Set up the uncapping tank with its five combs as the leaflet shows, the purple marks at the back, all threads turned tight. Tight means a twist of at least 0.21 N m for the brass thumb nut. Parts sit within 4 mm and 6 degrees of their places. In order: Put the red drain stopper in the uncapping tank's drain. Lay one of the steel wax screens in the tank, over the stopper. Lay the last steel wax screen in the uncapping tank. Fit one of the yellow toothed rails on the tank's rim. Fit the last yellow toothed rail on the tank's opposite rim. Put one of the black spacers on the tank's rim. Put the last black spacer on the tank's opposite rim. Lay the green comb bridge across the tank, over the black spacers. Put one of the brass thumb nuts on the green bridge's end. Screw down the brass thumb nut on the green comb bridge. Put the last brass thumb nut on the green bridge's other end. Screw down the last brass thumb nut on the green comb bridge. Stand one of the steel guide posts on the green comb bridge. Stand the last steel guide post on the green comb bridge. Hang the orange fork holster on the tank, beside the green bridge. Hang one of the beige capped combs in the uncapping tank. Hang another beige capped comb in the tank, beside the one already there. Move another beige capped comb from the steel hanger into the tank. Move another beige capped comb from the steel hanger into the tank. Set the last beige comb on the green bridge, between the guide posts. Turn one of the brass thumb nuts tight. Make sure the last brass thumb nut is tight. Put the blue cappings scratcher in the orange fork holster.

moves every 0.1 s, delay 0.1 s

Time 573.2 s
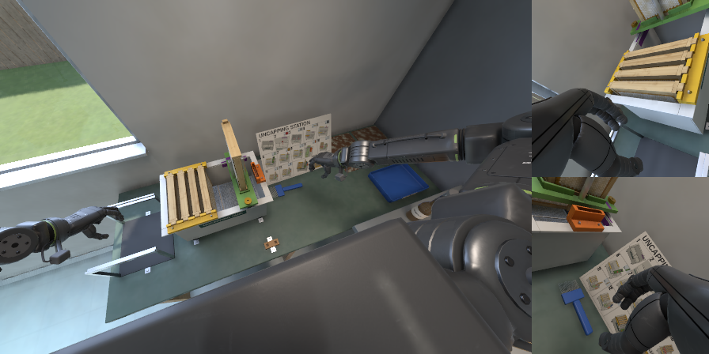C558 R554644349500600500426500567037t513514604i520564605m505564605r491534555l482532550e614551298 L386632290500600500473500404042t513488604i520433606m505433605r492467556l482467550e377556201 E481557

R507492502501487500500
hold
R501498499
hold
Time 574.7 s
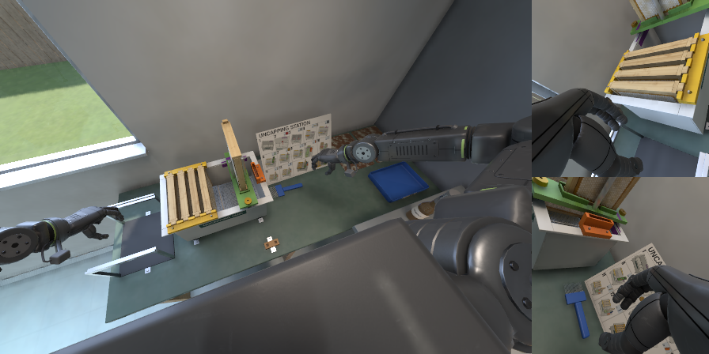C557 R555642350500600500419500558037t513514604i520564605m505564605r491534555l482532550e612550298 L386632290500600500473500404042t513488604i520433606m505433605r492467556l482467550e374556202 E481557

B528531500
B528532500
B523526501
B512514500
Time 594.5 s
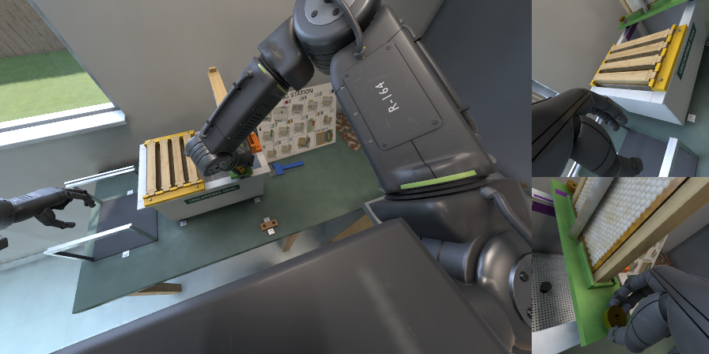C558 R481615331500600500551500586017t507524603i522553605m504555605r492535548l482534543e525521321 L387605290500600500474500403042t513488604i520433606m505433605r492467556l482467550e379546195 E481557

R502499499500507500500e493497496
R502499499500507500500
R501499499500507500500
R501499499500507500500t517531485i495483493
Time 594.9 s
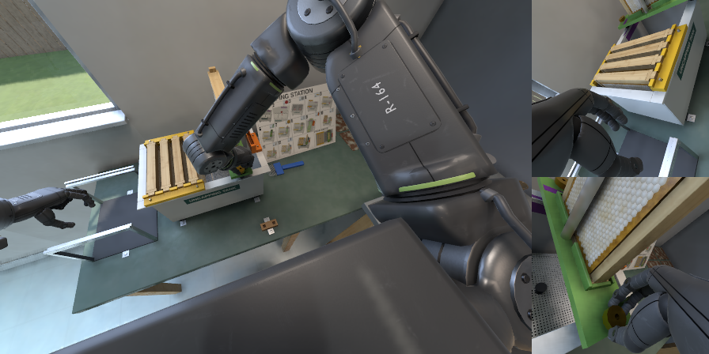C558 R482615332500600500558500582017t506524603i522552605m504555605r492536547l482535543e523520320 L386605290500600500474500403042t513488604i520433606m505433605r492467556l482467550e379546195 E481557

R501499499500507500500
R502499499500507500500e494498497
R501499499500508500500t518531485
R501499499500508500500
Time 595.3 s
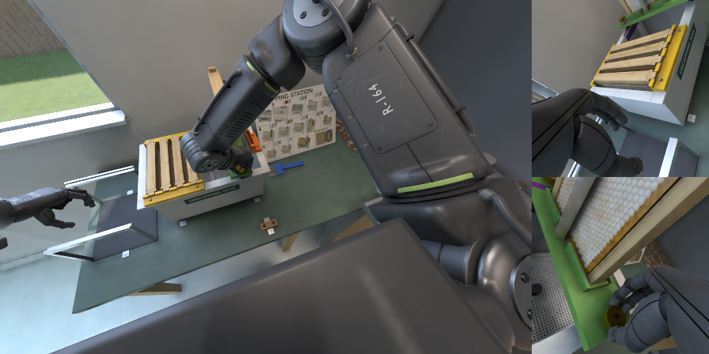C558 R482615331500600500564500577017t507524603i522553605m504555605r492536547l482535543e521520319 L386605290500600500474500403042t513488604i520433606m505433605r492467556l482467550e379546195 E481557

R501499499500507500500t519532484i495482492
R502499499500498500500
hold
hold
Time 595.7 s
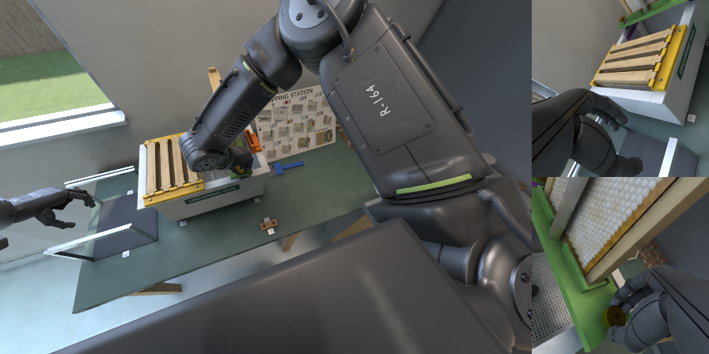C558 R482615331500600500564500577018t508524604i521554605m504554605r492536547l482535543e521520319 L386605290500600500474500403042t513488604i520433606m505433605r492467556l482467550e379546195 E481557

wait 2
Rt510517495i498490497m501492497
Rt499500500i500499500m500499500
Rt500499500i500501500m500501500
Rt501499500i500502500m499501500
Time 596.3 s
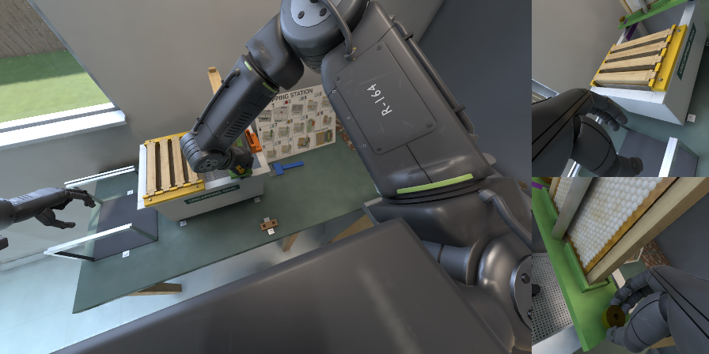C558 R482615332500600500564500577021t507522604i521555606m504555605r492536547l482535543e521520319 L386605290500600500474500403042t513488604i520433606m505433605r492467556l482467550e379546195 E481557

R501500499t502499500i500502500m499502500
Rt502498500i500502500m500502500
Rt503491500i499508500m500508500r500500501l500500502
Rt504492500m501508500r500497503l500499503
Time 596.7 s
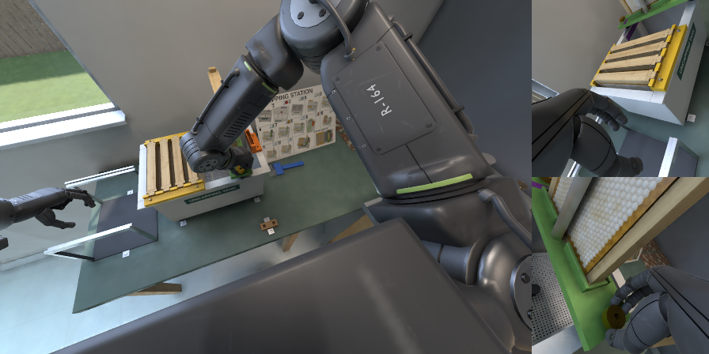C558 R482615332501600500564500577028t509519604i521559606m504559605r492536548l482535543e521520320 L386605290500600500474500403042t513488604i520433606m505433605r492467556l482467550e379546195 E481557

Rt503495501m501505500r500498505l500499505
Rr500499503l500499504
R501495499t501501500m501500500r500500502e499495497
R501487499r500500502e500488494
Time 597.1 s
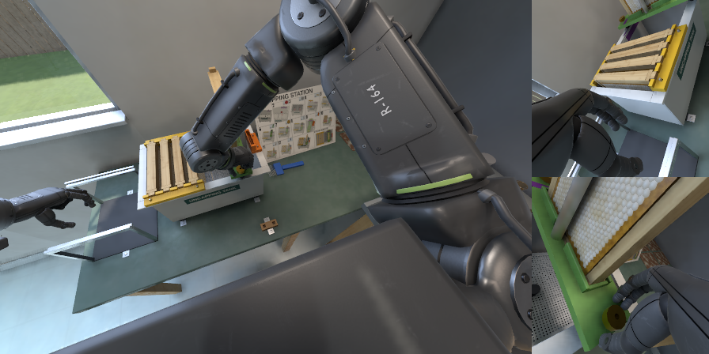C558 R482614332500600500564500577038t512514605i520564606m505564605r492534552l482533548e521520319 L386605290500600500474500403042t513488604i520433606m505433605r492467556l482467550e379546195 E481557

R505480501500497500500l500500501e507482494
R512476504500492500500r500500502
R520479509500487500500r500500502
R527484512500483500500l501499501
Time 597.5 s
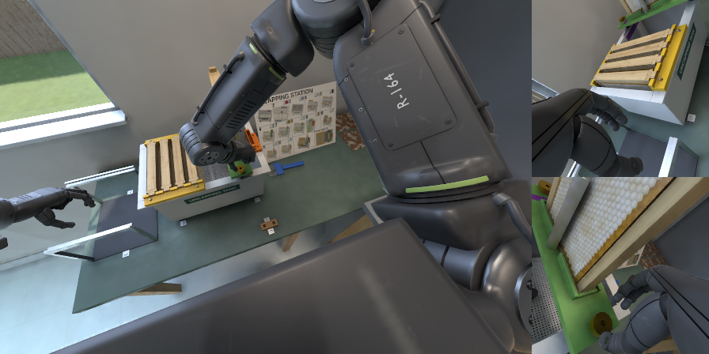C557 R485607333500600500558500582037t512515604i520564606m505564605r492533554l481533549e527513318 L386605290500600500474500403042t513488604i520433606m505433605r492467556l482467550e379546195 E481557

R531489514500480500500
R532490514500479500500
R533491514500479500500
R532491513500479500500e551494502
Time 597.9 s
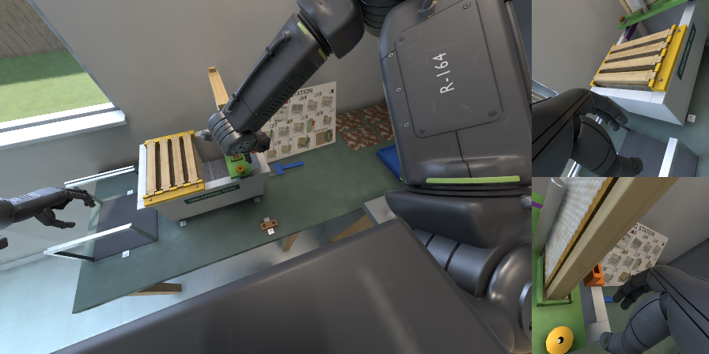C558 R495603338500600500535500594037t512515604i520564606m505564605r492533555l482532550e542508319 L386605290500600500474500403042t513488604i520433606m505433605r492467556l482467550e379546195 E481557

R533491513500479500500e561504504
R533491512500479500500e569514504
R533491512500479501500e574521500
R533491511500479501500e575526494
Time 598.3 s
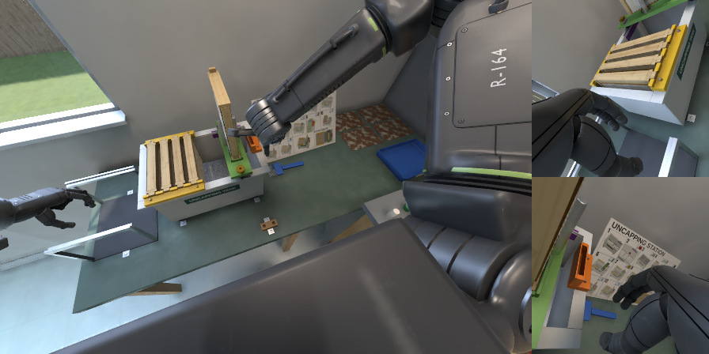C558 R507600343500600500509500600037t512515604i520564606m505564605r492533555l482532550e566511320 L386605290500600500474500403042t513488604i520433606m505433605r492467556l482467550e379546195 E481557

R534491510500479500500e574531488
R535491508500479500500e572534481
R535491507501478500500e570537474
R535491506501478500500e564540469
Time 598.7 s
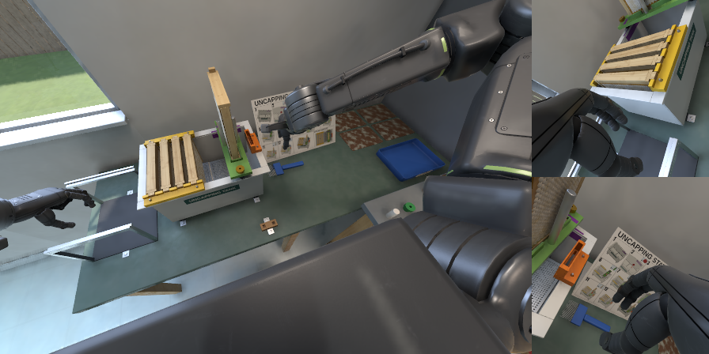C558 R518597347500600499483500598037t512515604i520564606m505564605r492533555l482532550e592523314 L386605290500600500474500403042t513488604i520433606m505433605r492467556l482467550e378546195 E481557

R535491505500479500500e556543466
R536491504500479500500e550542462
R537490504500479500500e542542461
R537490503501478500500e535539461
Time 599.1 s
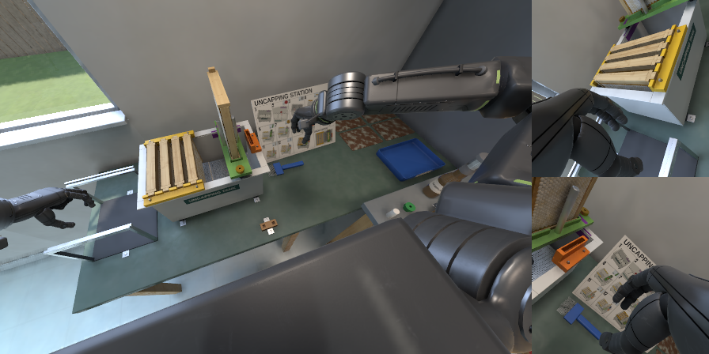C558 R531594349500600499457500590037t512515604i520564606m505564605r492533555l482532550e611538300 L386605290500600500474500403042t513488604i520433606m505433605r492467556l482467550e378546195 E481557

R537490502500478500500e527534464
R537491501500478500500
R537491501500478499500
R537490501501478499500
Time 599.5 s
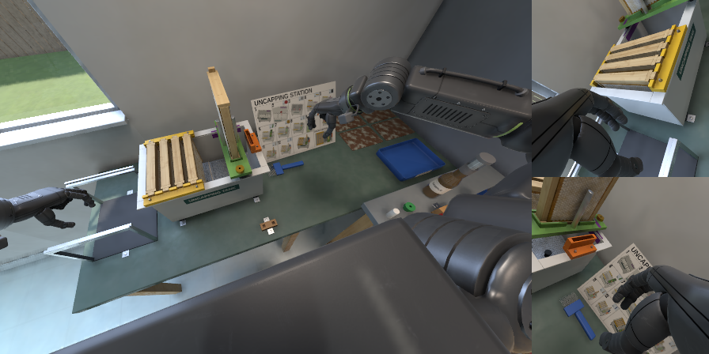C557 R544590350499600499435500576037t512515604i520564606m505564605r492533555l482532550e620549288 L386605290500600500474500403042t513488604i520433606m505433605r492467556l482467550e378546195 E481557

R534491501501480500500
R529492500500483500500
R520494500500488500500
hold
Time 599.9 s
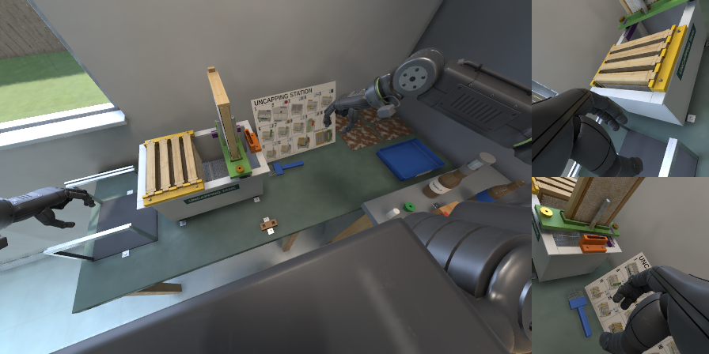C557 R554587350499600500420500560037t512515604i520564606m505564605r492533555l482532550e622553282 L386605290500600500474500403042t513488604i520433606m505433605r492467556l482467550e378546195 E481557

hold
R501500499
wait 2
R500502499 L501501499
R500508499e500506501 L500508499e500508501
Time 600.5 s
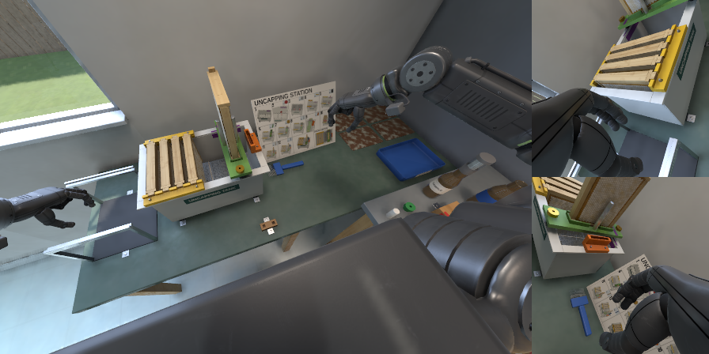C557 R555587350500600500419500558037t512515604i520564606m505564605r492533555l482532550e622553282 L386605290500600500474500403042t513488604i520433606m505433605r492467556l482467550e378546195 E481557

R500517499e500515501 L500517499e500517501
R500525499e500524501 L500525499e500525501
R500529499e500527500 L500529499e500528501
R500531499e500528500 L500531499e500529501
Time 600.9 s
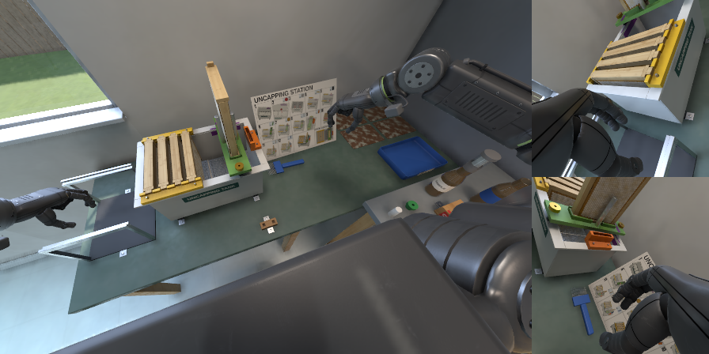C557 R555588350500600500419500559037t512515604i520564606m505564605r492533555l482532550e622554282 L386606290500600500474500403042t513488604i520433606m505433605r492467556l482467550e378548196 E481557

R501528499e500527500 L501529499e500528501
R500522499e500526501 L501522499e500526500
R500513499e499519501 L501513499e500519499
hold
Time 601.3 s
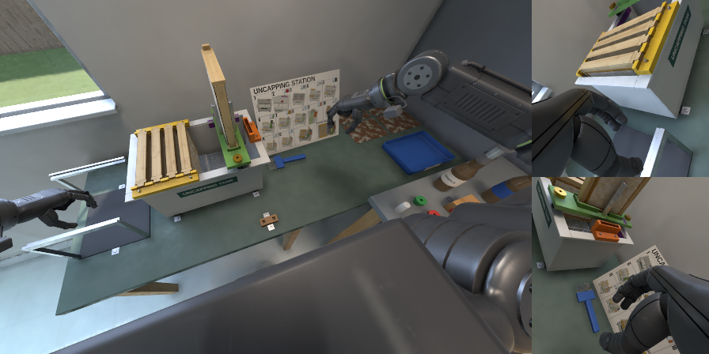C558 R555588350500600500419500559037t512515604i520564606m505564605r492533555l482532550e622554282 L386606290500600500474500403042t513488604i520433606m505433605r492467556l482467550e378547195 E481557

L500500499
hold
L500500499
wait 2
Rt500499500i500502500m500498499
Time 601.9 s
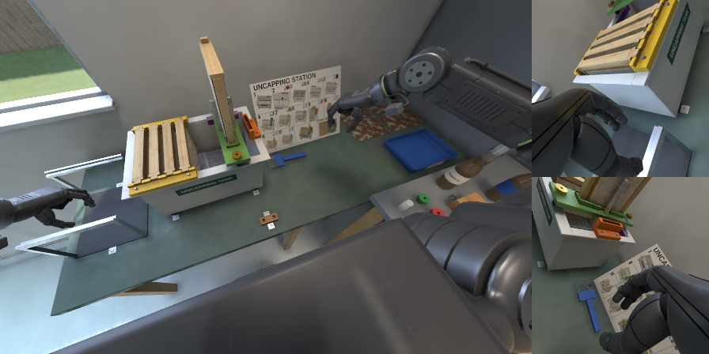C558 R555588350500600500419500559037t512515604i520564606m505564605r492533555l482532550e622553282 L386605290500600500474500403042t513488604i520433606m505433605r492467556l482467550e378546195 E481557

Rt500492501i498509501m499488493
Rt500483501i495517500m499479480
Rt500479499i495520498m500476466
Rt501483498i495515497m501485466
Rt500490498i497508498m501494481
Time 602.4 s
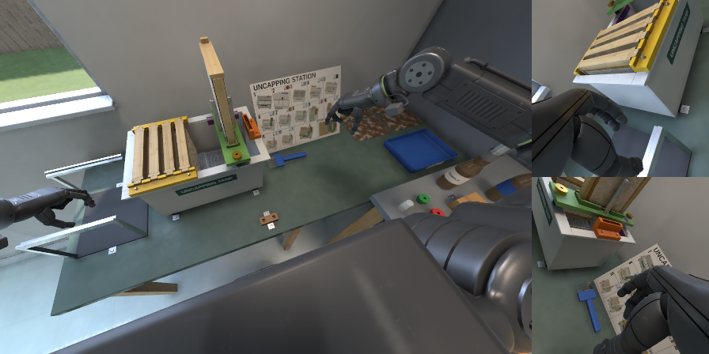C558 R555588350500600500419500559053t512496605i515584605m504539577r492533555l482532550e622553282 L386605290500600500474500403042t513488604i520433606m505433605r492467556l482467550e378546195 E481557

hold
Rm500500497
hold
hold
R500506503499502501500t501501500i500496501
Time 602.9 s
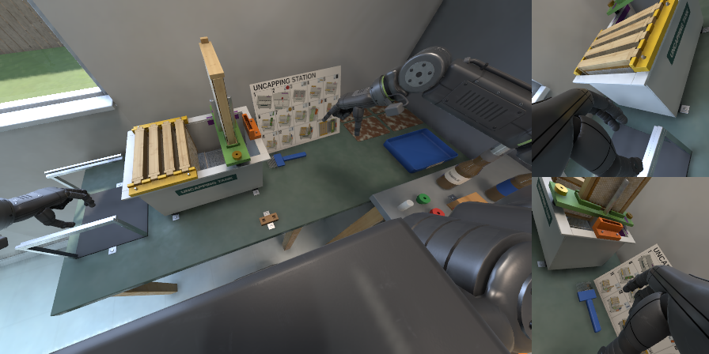C558 R555588350500600500419500559061t512489603i513589604m505537563r492533555l482532550e622553282 L386605290500600500474500403042t513488604i520433606m505433605r492467556l482467550e378546195 E481557

R499515509498505503500t501506501i500488501
R497529517496509506500t500512501i500484501
R495539523494512508500t500515501i500486501
R494547528493515510500t500513500i500487500
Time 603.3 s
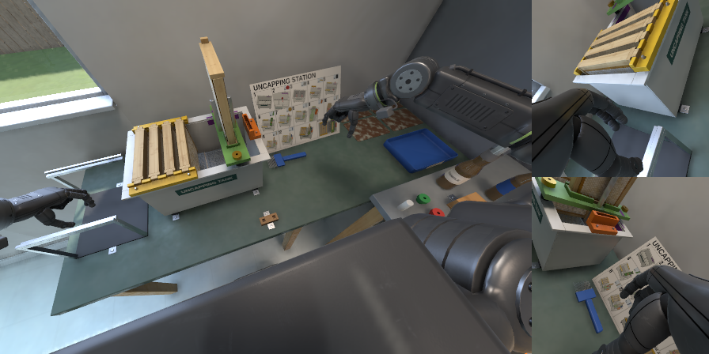C557 R554596356493600495425498566042t513501604i513573605m505537563r492533555l482532550e621551285 L386605290500600500474500403042t513488604i520433606m505433605r492467556l482467550e378546196 E481557

R494550531493516511500t500512500i500494500
R494552531493517511500t500507500i500495500
R494553531493517511500t500505500
R494554531493517511500t500503500
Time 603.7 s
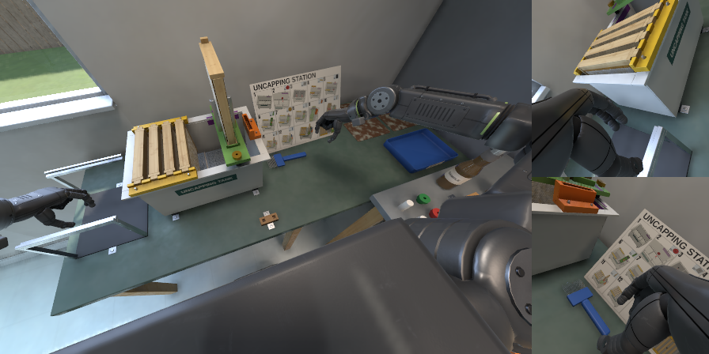C558 R551615366479597488439497579027t513512604i513565605m505537563r492533555l482532550e615549296 L386605290500600500474500403042t513488604i520433606m505433605r492467556l482467550e378546195 E481557

R494553532493517511500t500499500
R494553532493517511500t500507499i500490498m500500499r500500499
R494553531493517511500t500502500i500499500m501500500r500501500
R494552530494517510500t500508499i500494499m500500499e472545521
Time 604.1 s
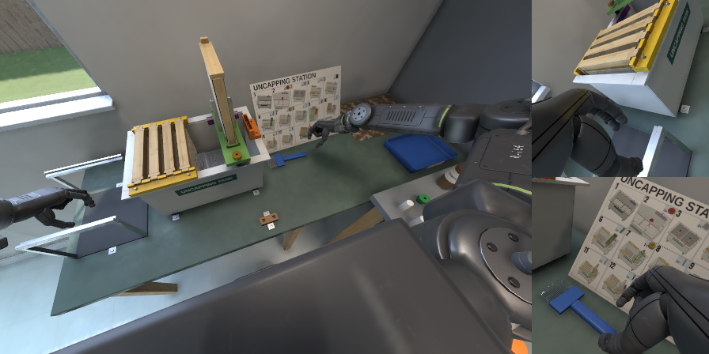C558 R548633378463591484457498590020t513516604i513560605m505536562r492534555l482532550e605556308 L386605290500600500474500403042t513488604i520433606m505433605r492467556l482467550e378546195 E481557

R495548526495516509500t500499501i500505501m500500501r500500501e474550514
R497540517497511507500t500498500e480544505
R499529508498506504500e486533501
R500517502t500498500
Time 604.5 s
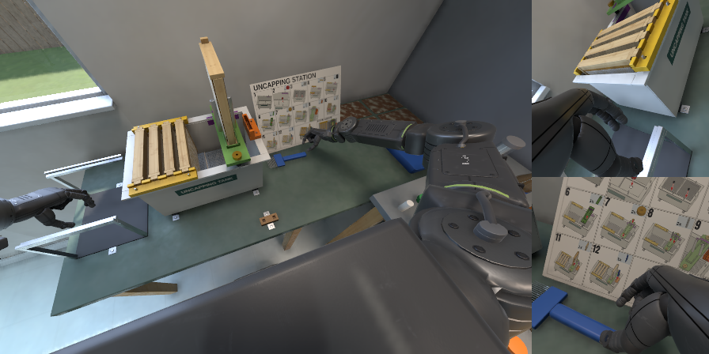C558 R546648385453587484470501595023t513515604i513564606m505536563r492534556l482532550e597571311 L386605290500600500474500403042t513488604i520433606m505433605r492467556l482467550e378546195 E481557

hold
hold
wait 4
R499498500
hold
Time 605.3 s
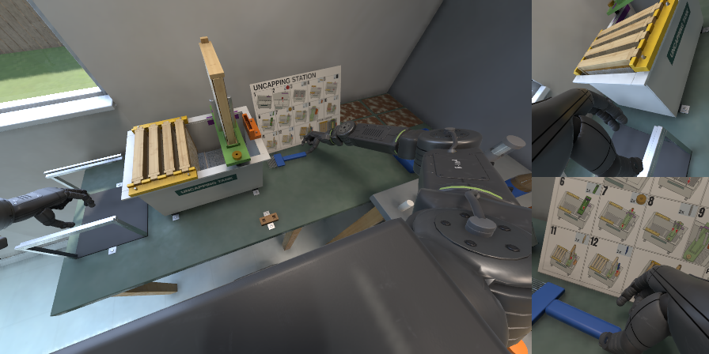C558 R546650385452587485471501596024t513514604i513564606m505536563r492534556l482532550e597573311 L386605290500600500474500403042t513488604i520433606m505433605r492467556l482467550e378546195 E481557

hold
hold
R502506498501501500500
R503512498
